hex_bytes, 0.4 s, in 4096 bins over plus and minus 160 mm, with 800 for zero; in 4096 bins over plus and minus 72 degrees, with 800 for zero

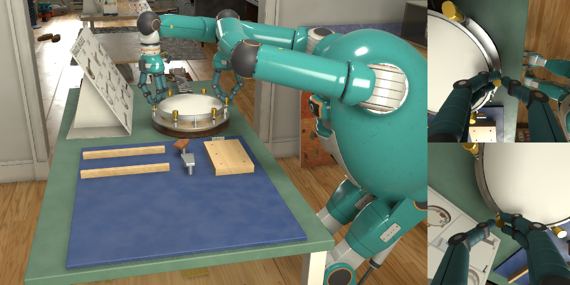R -190 480 1407, 0 100 0, 81 0 -59, 6, tips 0 -13 145, 12 10 146, -12 11 145. L 43 480 1448, 0 100 0, 99 0 12, 4, tips 0 13 145, 12 -5 143, -12 -13 147. Base. Camera 568, 0 41 91, 100 0 0

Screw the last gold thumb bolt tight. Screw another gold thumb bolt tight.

A2F7626C87FF80465BD7F80074B82F8008A98248008A28255F86FC6CB8008005ADDAC8008B881A80073A82580074A819800800800
